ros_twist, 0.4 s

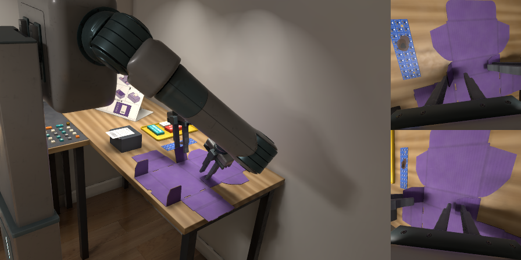R 560 -68 30, 0 40 -91, 1 -91 -40, 30. L 556 98 71, 1 -22 -98, 1 -98 22, 50. Base. Camera -283 -891 766, 62 67 -42, 76 -64 10

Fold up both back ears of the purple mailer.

right_twist: {linear: {x: 0.001, y: -0.001, z: 0.000}, angular: {x: 0.00, y: 0.00, z: 0.00}}
right_gripper: {position: 0.030}
left_twist: {linear: {x: 0.003, y: -0.105, z: -0.055}, angular: {x: -0.32, y: 0.00, z: 0.00}}
left_gripper: {position: 0.038}
cmd_vel: {linear: {x: 0.000, y: 0.000}, angular: {z: 0.000}}
